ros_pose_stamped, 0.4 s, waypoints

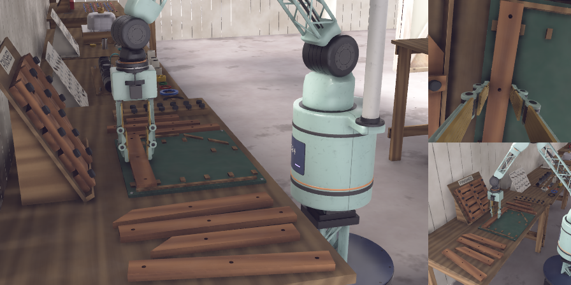R 711 221 43, 0 0 -100, -100 0 0, 51. Base. Camera 857 1799 613, -22 -92 -33, -97 23 -1
pose: {position: {x: 0.7109, y: 0.2207, z: 0.0425}, orientation: {x: -0.708, y: 0.706, z: 0.001, w: 0.002}}
gripper: {position: 0.0512}
base: {forward: 0.0000, left: 0.0000, turn_left: 0.000}

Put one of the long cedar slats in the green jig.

pose: {position: {x: 0.7104, y: 0.2198, z: 0.0406}, orientation: {x: -0.709, y: 0.706, z: 0.000, w: 0.003}}
gripper: {position: 0.0662}
